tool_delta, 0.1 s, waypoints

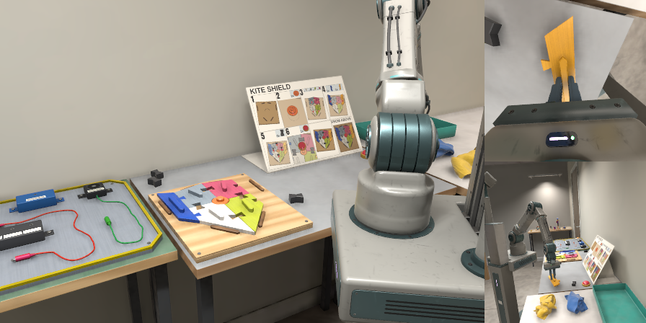R 497 526 1235, 1 100 0, 68 0 -73, 12. Base. Camera 569, -1 37 93, 100 1 0

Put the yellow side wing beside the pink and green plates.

R460471468500500485488 B501500500
